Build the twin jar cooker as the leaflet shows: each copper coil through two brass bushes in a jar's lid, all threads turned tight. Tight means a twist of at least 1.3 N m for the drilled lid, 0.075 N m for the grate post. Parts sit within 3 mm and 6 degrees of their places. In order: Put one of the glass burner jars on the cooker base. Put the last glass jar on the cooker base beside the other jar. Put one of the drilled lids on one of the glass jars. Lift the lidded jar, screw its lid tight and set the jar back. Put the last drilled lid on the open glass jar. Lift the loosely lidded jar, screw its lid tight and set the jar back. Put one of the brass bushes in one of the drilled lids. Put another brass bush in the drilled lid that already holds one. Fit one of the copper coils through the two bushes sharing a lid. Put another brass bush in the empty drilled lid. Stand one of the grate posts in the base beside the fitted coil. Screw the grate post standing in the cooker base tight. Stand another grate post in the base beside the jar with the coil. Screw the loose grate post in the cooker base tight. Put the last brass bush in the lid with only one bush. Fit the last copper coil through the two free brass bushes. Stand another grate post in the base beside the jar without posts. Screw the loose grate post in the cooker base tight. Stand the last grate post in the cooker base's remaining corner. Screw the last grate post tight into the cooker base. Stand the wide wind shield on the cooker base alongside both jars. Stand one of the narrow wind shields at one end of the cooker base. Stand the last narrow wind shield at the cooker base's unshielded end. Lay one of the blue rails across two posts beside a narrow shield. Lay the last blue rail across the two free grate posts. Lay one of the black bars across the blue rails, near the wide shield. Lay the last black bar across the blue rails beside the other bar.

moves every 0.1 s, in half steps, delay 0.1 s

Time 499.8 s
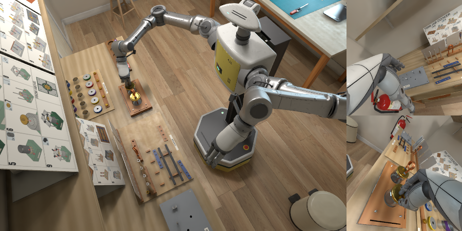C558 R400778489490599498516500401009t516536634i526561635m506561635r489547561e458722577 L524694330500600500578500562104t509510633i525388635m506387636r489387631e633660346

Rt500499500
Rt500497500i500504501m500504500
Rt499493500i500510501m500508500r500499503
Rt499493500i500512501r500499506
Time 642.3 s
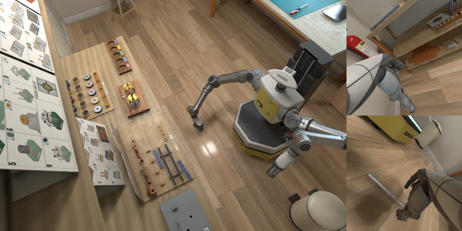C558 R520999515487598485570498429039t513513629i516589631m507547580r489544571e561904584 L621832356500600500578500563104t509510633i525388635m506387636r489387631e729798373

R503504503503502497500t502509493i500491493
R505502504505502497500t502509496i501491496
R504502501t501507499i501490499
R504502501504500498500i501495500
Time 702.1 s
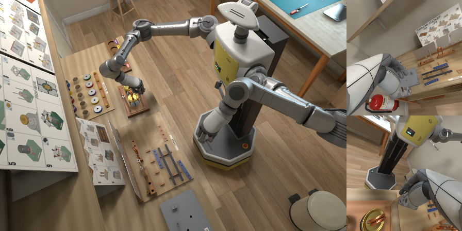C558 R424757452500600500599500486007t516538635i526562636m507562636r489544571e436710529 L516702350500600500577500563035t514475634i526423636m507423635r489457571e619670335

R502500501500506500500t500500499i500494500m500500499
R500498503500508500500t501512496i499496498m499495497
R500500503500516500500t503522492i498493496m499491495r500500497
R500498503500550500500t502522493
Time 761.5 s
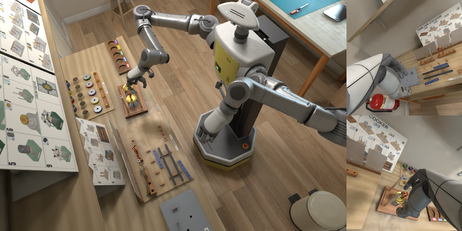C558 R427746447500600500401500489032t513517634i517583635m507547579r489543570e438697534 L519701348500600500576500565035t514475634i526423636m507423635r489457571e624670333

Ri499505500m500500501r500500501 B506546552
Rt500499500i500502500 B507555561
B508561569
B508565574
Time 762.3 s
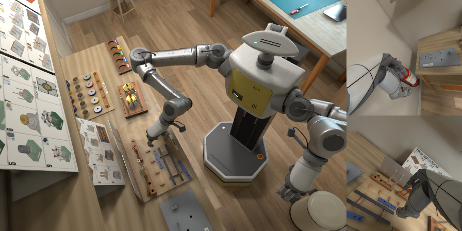C558 R467746351500600501411500454038t512513634i516588635m507547580r489543571e446697435 L588702292499600500548500588035t514475634i526423636m507423635r489457571e694669317

B506546552
R495498509 B505534539
B503522526
B502510511
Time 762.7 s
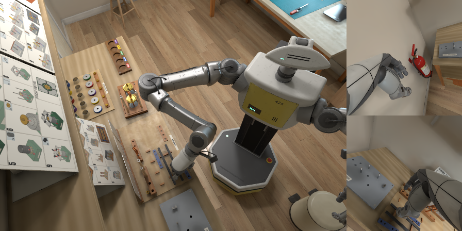C558 R491745321499600501418500443038t512513634i516588635m507547580r489543571e456697406 L619702278499600500536500593035t514475634i526423636m507423635r489457571e716670317

hold
hold
hold
hold
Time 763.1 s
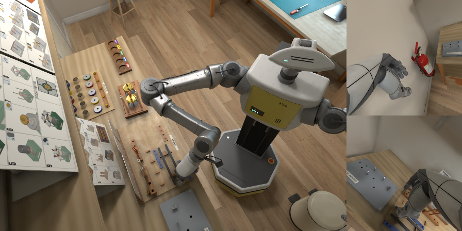C558 R492746319500600500419500442038t512513634i516588635m507547580r489543571e457697404 L620702278500600500535500594035t514475634i526423636m507423635r489457571e717670317

hold
hold
hold
hold
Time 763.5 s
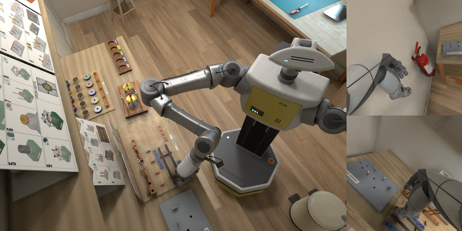C558 R493745319500600500419500442038t512513634i516588635m507547580r489543571e457697404 L621702278499600500535500594035t514475634i526423636m507423635r489457571e717669317

R484510503500514500500t500502500i500497500
R469522502500530500500t501506500i500493500
R460528501500538500500t502509500i500490500
R460528501500540500500t502509500i500489500e504500486
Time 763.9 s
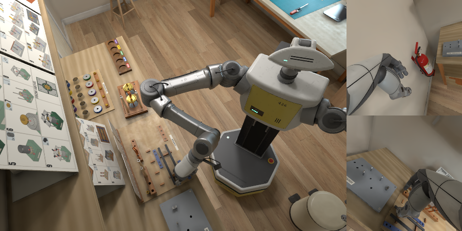C558 R490748319500600500413500450035t513515634i516585635m507547580r489543571e457699403 L620702278500600500535500594035t514475634i526423636m507423635r489457571e717670317

R460528501501540502500t501508500i500489500e508486480
R460526501501540502500t501507500i500495500e511476477
R460528501501538502500t501503501e510480480
R458528501500538500500t500504499i501492498m500500499r500500499e512478479
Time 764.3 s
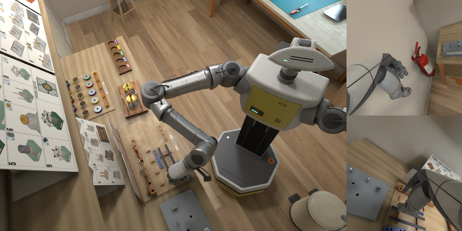C558 R480755318500600501402500480017t515527634i517573636m507547580r489543571e459696399 L620702278500600500535500594035t514475634i526423636m507423635r489457571e717669317

R458528501500540500500t500499500i500498500m500501500r501500500e511484477
R458526501500540500500t500502500m500500501r500500501e511496475
R458528501501538502500t500505499i500497499m500499500r499500500e509506476
R459530503501538502500t501515496i501486496m500500497r500500497e512500473
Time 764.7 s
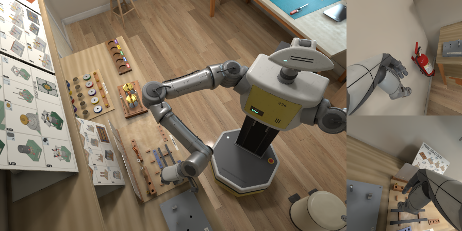C558 R472761318501600501400501508014t515529634i517571635m507547580r489543572e461694395 L620702278500600500535500594035t514475634i526423636m507423635r489457571e717669317

R461528503500540500500t500501500i499501500m500501500r500500499e512502473
R460526501500540500500t500501500i500500501m500501500e511508475
R458528501500540500500t499493502i499508502m500500502r500500502
R460528501500538500500e513510470
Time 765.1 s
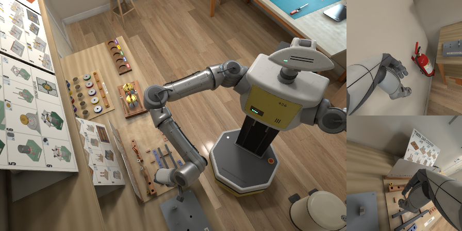C558 R463767318501600502407501536006t516535633i517566635m507548579r489543570e462695390 L620702278500600500535500594035t514475634i526423636m507423635r489457571e717670317

R458528501500538500500e515502470
R458526501501538502500e515508470
R458526501501540502500
R461528503500540500500
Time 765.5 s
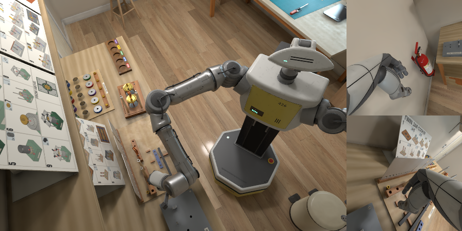C558 R455773318502600502420500560012t515531634i517570635m507547580r489543571e465697385 L620702278500600500535500594035t514475634i526423636m507423635r489457571e717669317

R458530501500540500500
R458530501500538500500
R458528501500538500500e523522461
R461528503500538500500e528514457
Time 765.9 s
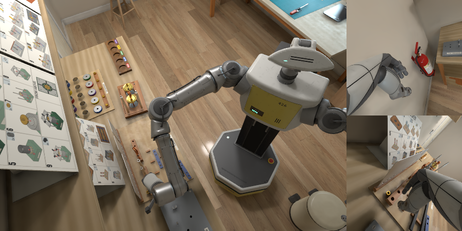C558 R446779317503600502440500580012t515530634i517570635m507547580r489543571e468703380 L620702278500600500535500594035t514475634i526423636m507423635r489457571e717669317

R462524500501536502500
R467522503501532502500
R480514503500520500500
hold
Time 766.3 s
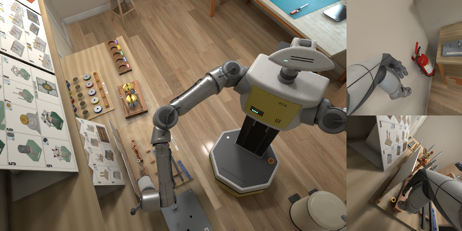C558 R439785317503600502461500592012t515530634i517570635m507547580r489543571e473708373 L620702278500600500535500594035t514475634i526423636m507423635r489457571e717669318

hold
hold
R499512503499500503500
R498528501
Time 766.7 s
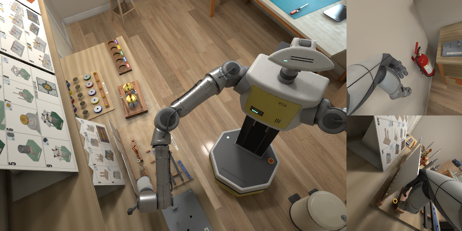C558 R439785317503600501462500593012t515530634i517570635m507547580r489543571e473709373 L620702278500600500535500594035t514475634i526423636m507423635r489457571e717669318

R498538501499498503500
R500536500
R501534502
R501530504
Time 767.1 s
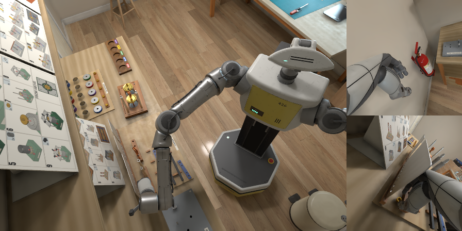C558 R438793316502600501462500592012t515530634i517570635m507547580r489543571e474714371 L620702278500600500535500594035t514475634i526423636m507423635r489457571e717669318

R499518504
hold
hold
R501498504
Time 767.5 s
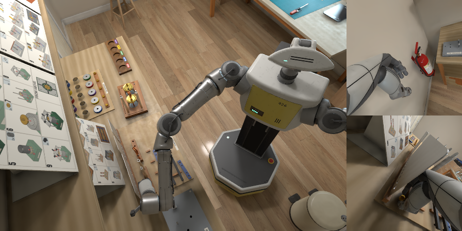C558 R438796316502600501462500592012t515530634i517570635m507547580r489543571e474716371 L620702278500600500535500594035t514475634i526423636m507423635r489457571e717669318

Rt500501500i500499500
Rt501504500i500496500
hold
Rt500504500i500496500
Rt500503500i500496500
Rt500503500i500496500
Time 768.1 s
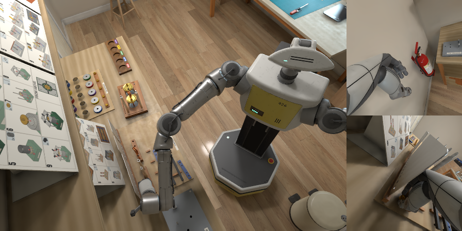C558 R438796316502600501462500592005t516535634i517566635m507547580r489543571e474716371 L620702278500600500535500594035t514475634i526423636m507423635r489457571e717669318

Rt500501500
Rt500503499i501496499m500500499r500500499
Rt500506498i501494498m500500496r500500497
Rt500507498
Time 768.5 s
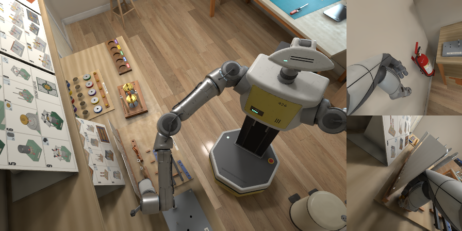C558 R438796316502600501462500592004t516535634i517564636m507547580r489543571e474716371 L620702278500600500535500594035t514475634i526423636m507423635r489457571e717669318

Rt501508498i501493498m500500497r500500497
Rt501507498m500500497r500500497
Rt501507498m500500497r500500497
R501496504t501507498m500500497r500500497
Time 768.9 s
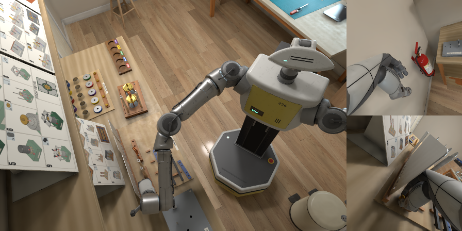C558 R438796316502600501462500592003t516536634i517563635m507547576r489544567e474716371 L620702278500600500535500594035t514475634i526423636m507423635r489457571e717669318

R501482504t501507499m500500497r500501497
R501466502
R499454503t501507498m500500497r500501498
R499448504
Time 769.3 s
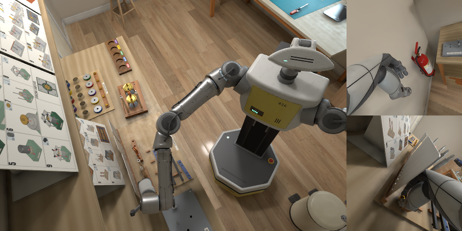C558 R438792316502600501461500592003t516536634i517563635m507548572r489544563e473712372 L620702278500600500535500594035t514475634i526423636m507423635r489457571e717669318

R501434504e496462501
R501416502e503440495
R501400504e510414492
R501390504e519404487
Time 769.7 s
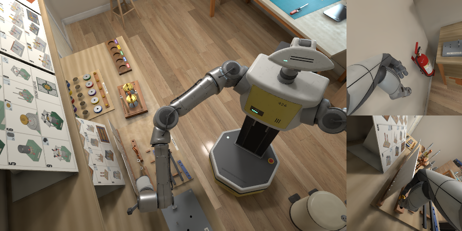C558 R438777316502600501462500592003t516536634i517563635m507548570r489545562e472699374 L620702278500600500535500594035t514475634i526423636m507423635r489457571e717669318

R499382504e528400484
R499382503e533410487
R499382504e536418488
R499386509e527432499
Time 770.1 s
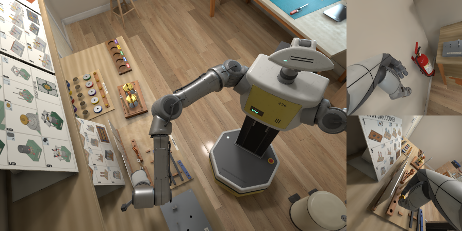C558 R438757316502600500462500592003t516536634i517563635m507548570r489545562e476683373 L620702278500600500535500594035t514475634i526423636m507423635r489457571e717669317

R493402536502496499500e504438530
R484424566502492499500
R476458597500488500500
R474482610499486498500
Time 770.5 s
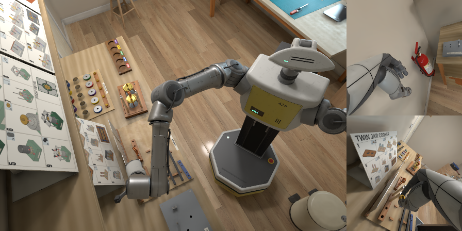C558 R436736325502600501458500591003t516536634i517563635m507548570r489545562e475665386 L620702278499600500535500594035t514475634i526423636m507423635r489457571e717669317

R473498615501484497500
R473498613502484499500
R474500612502484499500e473482608
R474498612500484500500e476490611
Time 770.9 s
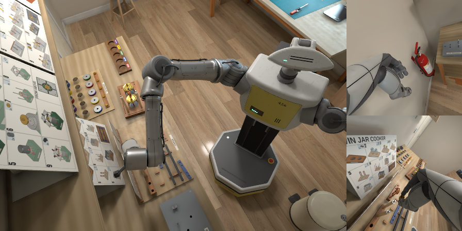C558 R431735348502600501448500585003t516536634i517563635m507548570r489545562e467660410 L620702278500600500535500594035t514475634i526423636m507423635r489457571e717669317

R475498614500484500500e478504617
R473498615500484500500
R473500615502484499500
R474500612502484499500
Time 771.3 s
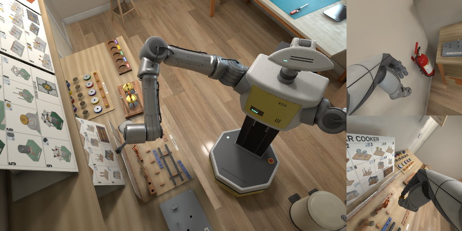C558 R425735371502600501438500578003t516536634i517563635m507548570r489545562e464661436 L620702278499600500535500594035t514475634i526423636m507423635r489457571e717670317

R476500611502486499500
R474498612500486500500
R475498614500484500500
R475500614500484500500
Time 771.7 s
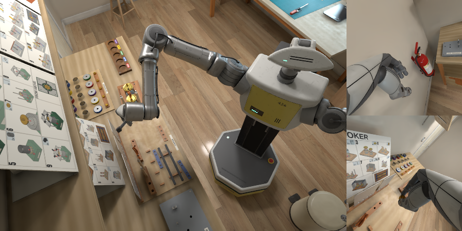C558 R420735393502600501430500571003t516536634i517563635m507548570r489545562e465668461 L620702278499600500535500594035t514475634i526423636m507423635r489457571e717670317

R474500612500484500500
R474500612501484502500
R476498611501484502500
R476500611502486499500
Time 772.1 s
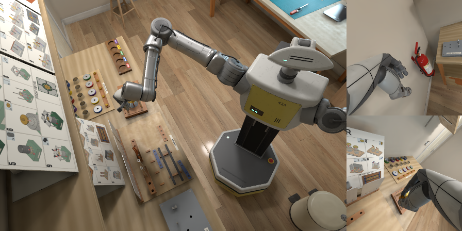C558 R415735414502600501423500563003t516536634i517563635m507548570r489545562e470676479 L620702278500600500535500594035t514475634i526423636m507423635r489457571e717670317

R476498611502486499500
R476498611501484502500
R477498613501484502500
R476498611501484502500
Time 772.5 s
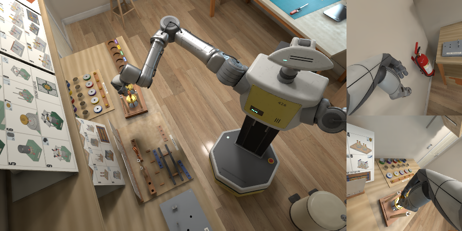C558 R409735439502600502415500553003t516536634i517563635m507548570r489545562e483690500 L620702278500600500535500594035t514475634i526423636m507423635r489457571e717670316

R476498611501484502500e555542555
R476500611501484502500e552542548
R476502611501484502500e550540542
R477512607500486500500
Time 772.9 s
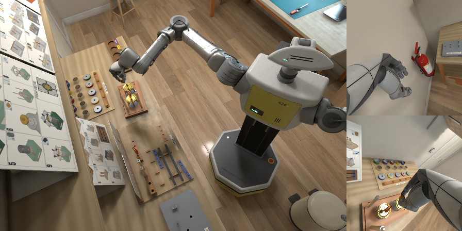C558 R403736462501600502409500543003t516536634i517563635m507548570r489545562e494698511 L620702278500600500535500594035t514475634i526423636m507423635r489457571e717670316

R481542582501488502500
R489576556501492502500e529492518
R496600527e518468509
R501608510e503448497
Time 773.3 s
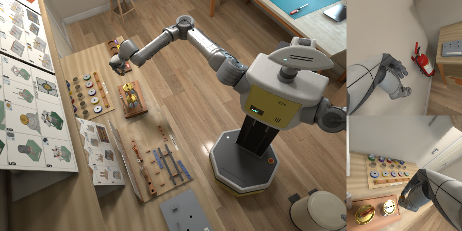C558 R399747478501600503407500536003t516536634i517563635m507548570r489545562e500697514 L620702278500600500535500594035t514475634i526423636m507423635r489457571e717670316

R504606499e489442485
R506598498e477446476
R505578496e475458475
R504554499e478470478
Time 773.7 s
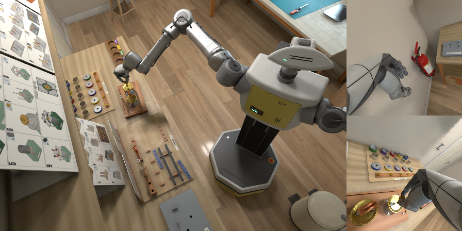C558 R399767478501600503407500536003t516536634i517563635m507548570r489545562e496687510 L620702278500600500535500594035t514475634i526423636m507423635r489457571e717670316

R504528499e487486487
Re497496497
hold
hold
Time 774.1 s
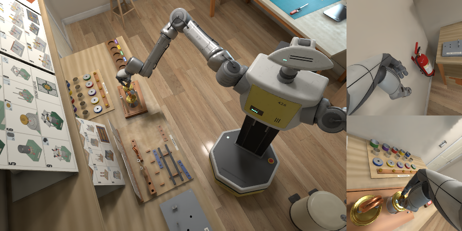C558 R399773478501600503407500536003t516536634i517563635m507548570r489545562e494685509 L620702278500600500535500594035t514475634i526423636m507423635r489457571e717670316

hold
hold
R504498499
R503498497
R503498497
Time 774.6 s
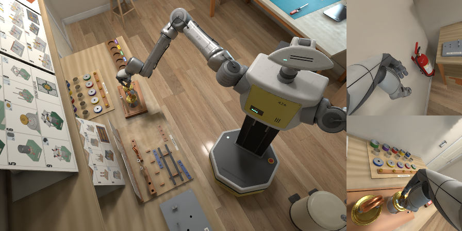C558 R399773478501600503407500536003t516536634i517563635m507548570r489545562e494685509 L620702278500600500535500594035t514475634i526423636m507423635r489457571e717670316

hold
hold
R505504503
R506510504498500501500e496490495
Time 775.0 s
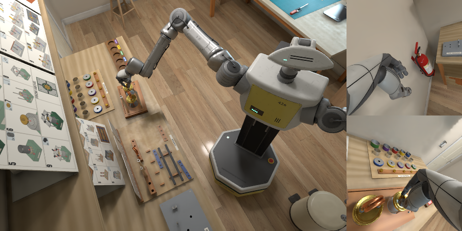C558 R399773477501600503407500536003t516536634i517563635m507548570r489545562e494685508 L620702278500600500535500594035t514475634i526423636m507423635r489457571e717670316

R506516504e493488492
R503516503e490488489
R503512501e490494491
R503506501e493492492
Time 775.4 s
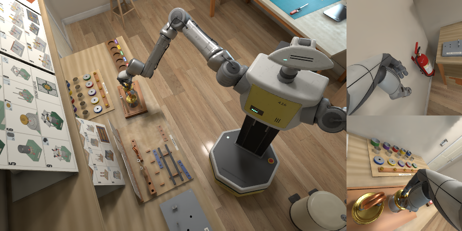C558 R400777478501600502407500536003t516536634i517563635m507548570r489545562e493683507 L620702278500600500535500594035t514475634i526423636m507423635r489457571e717670316

R503502501e493490492
R503500501e493492492
R502498499
R504498499
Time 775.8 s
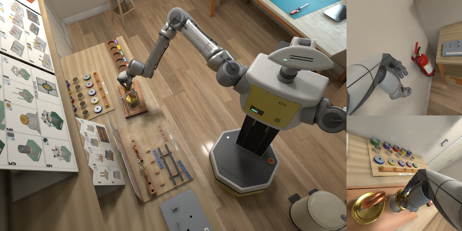C558 R400778478501600502407500536003t516536634i517563635m507548570r489545562e491682505 L620702278500600500535500594035t514475634i526423636m507423635r489457571e717670316

R504496501
hold
R501498504
hold
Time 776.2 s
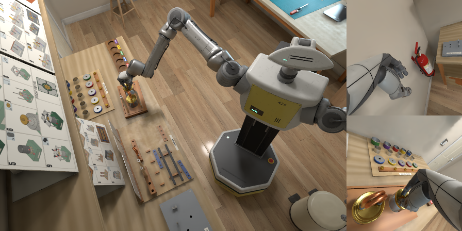C558 R400778478501600502407500536003t516536634i517563635m507548570r489545562e491681505 L620702278500600500535500594035t514475634i526423636m507423635r489457571e717670316

R500498500
R501498497
R503498497
R506498498
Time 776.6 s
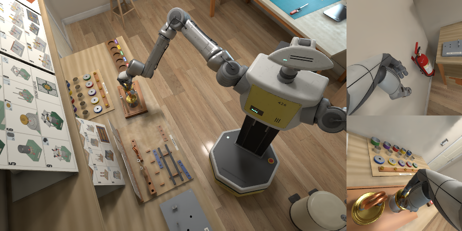C558 R400778478501600502407500536003t516536634i517563635m507548570r489545562e491682505 L620702278500600500535500594035t514475634i526423636m507423635r489457571e717670316

R505498503
R504498505
R501498504
R499498503
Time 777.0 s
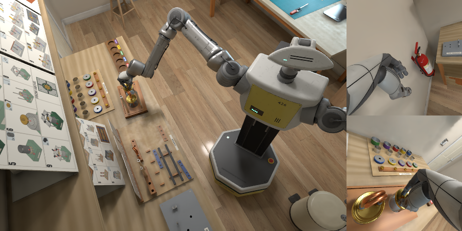C558 R400778478501600502407500536003t516536634i517563635m507548570r489545562e491681505 L620702278500600500535500594035t514475634i526423636m507423635r489457571e717670316

R500498500
R504500499
R504502499
hold
